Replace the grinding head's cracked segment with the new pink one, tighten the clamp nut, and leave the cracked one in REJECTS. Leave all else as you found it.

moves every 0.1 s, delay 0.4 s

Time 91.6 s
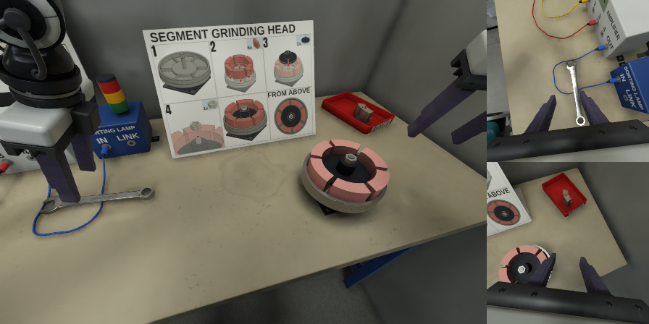C546 R589556323510593535596500473060e632506245 L427570306468595496486500599060e388503266 E497546

hold
hold
hold
hold
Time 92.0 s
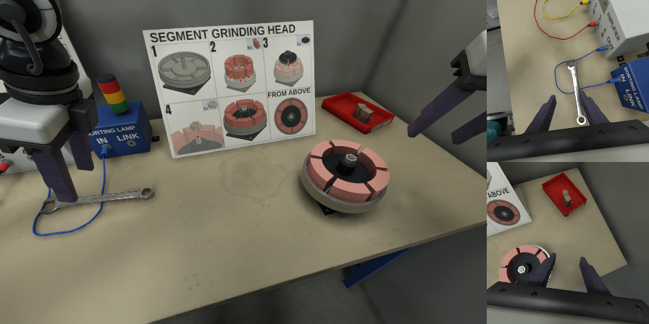C546 R589557323510593535596500473060e632507245 L427570305468594495486500599060e388502265 E497546

hold
hold
hold
hold
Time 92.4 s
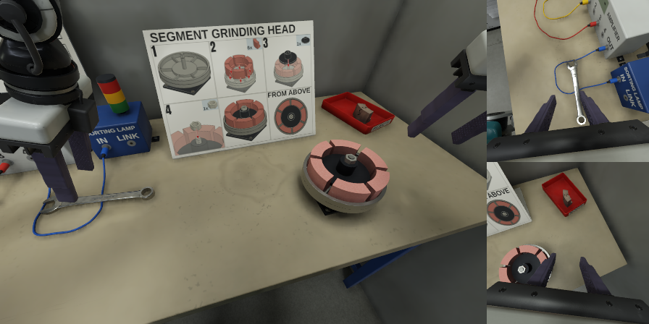C546 R589557323510593535596500473060e632507245 L427570305468594495486500599060e388502265 E497546

hold
hold
hold
hold
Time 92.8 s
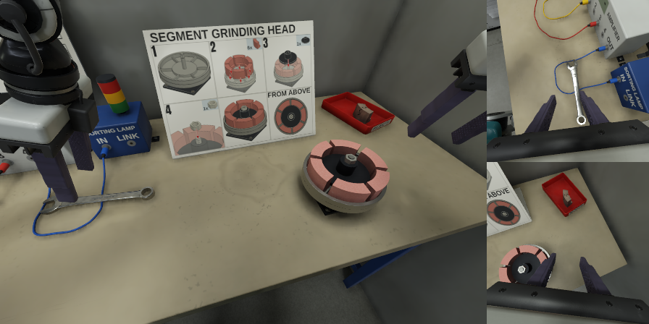C546 R589557323510593535596500473060e632507245 L427570305468594495486500599060e388502265 E497546

done
